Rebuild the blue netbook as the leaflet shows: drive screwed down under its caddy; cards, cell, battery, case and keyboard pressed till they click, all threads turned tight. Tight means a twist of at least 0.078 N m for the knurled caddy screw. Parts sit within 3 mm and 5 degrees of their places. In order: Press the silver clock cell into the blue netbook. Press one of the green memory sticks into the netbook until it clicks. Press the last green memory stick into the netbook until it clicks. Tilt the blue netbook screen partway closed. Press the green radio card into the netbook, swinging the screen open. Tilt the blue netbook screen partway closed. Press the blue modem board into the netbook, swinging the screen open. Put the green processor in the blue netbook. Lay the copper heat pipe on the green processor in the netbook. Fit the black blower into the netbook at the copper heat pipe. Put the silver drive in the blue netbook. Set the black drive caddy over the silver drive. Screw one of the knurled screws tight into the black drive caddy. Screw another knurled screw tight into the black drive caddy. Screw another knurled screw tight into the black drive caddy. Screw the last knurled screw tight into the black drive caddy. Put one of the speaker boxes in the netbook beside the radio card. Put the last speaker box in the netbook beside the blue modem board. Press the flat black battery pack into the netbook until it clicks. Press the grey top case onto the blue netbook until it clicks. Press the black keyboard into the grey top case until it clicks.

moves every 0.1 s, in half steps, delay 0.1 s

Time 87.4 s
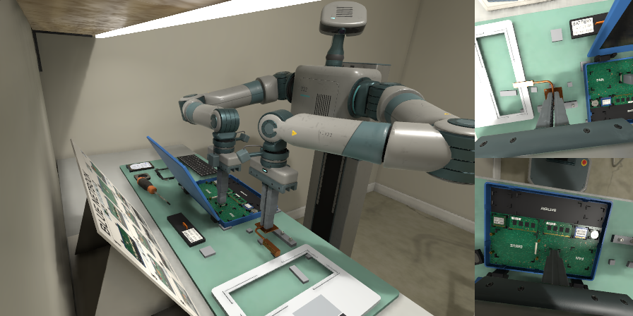C520 R493611446499600500556500417000e459548523 L526603403500600500444500583004e600532364

R503502497
R502502499
R502498499
R501484502
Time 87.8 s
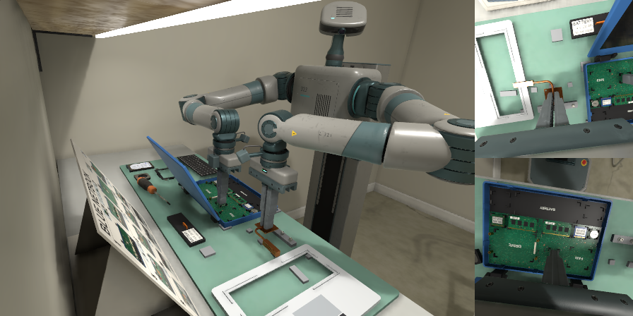C520 R493611445500600500556500417000e459549523 L525603403500600500444500583004e600532364

R498470505
R484464527
R471470549500500500540
R463478562500500500540
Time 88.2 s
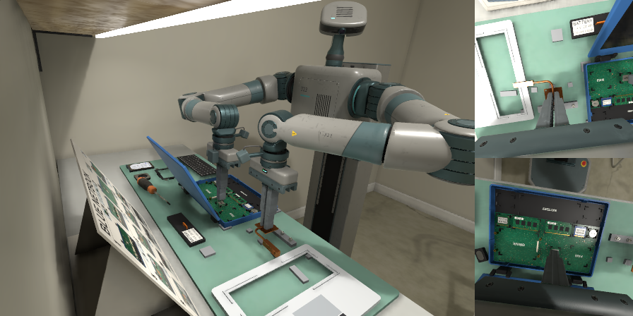C520 R492607447499600500556500417000e458547523 L526603403500600500444500583004e600532364

R465484557500500500540
R477490538500500500528
hold
hold
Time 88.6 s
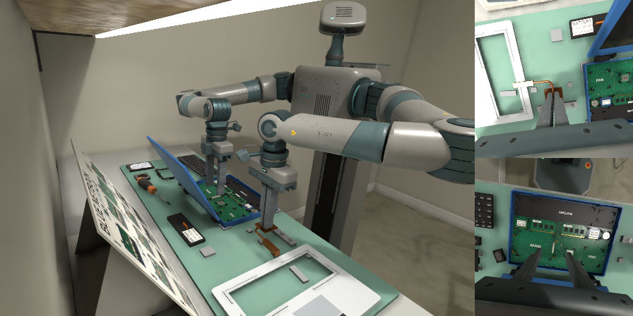C520 R487605456500600500556500417062e454545533 L525603403500600500444500583004e600532364

hold
hold
hold
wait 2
R499498504
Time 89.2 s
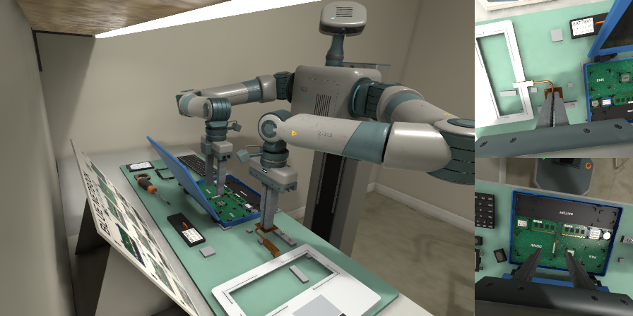C520 R487605456499600500556500417062e454545533 L525603403500600500444500583004e600532364

R498500505 L499496504
hold
hold
hold
hold
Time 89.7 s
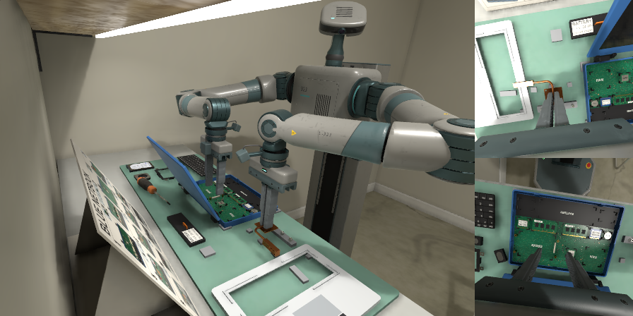C520 R486605456499600500556500417062e454545534 L525603404500600500444500583004e600532364

R487486517500498500500
R470476536 L498496505
R442472565 L485488522
R423478587499496498500 L467478546
R405486602 L443476580
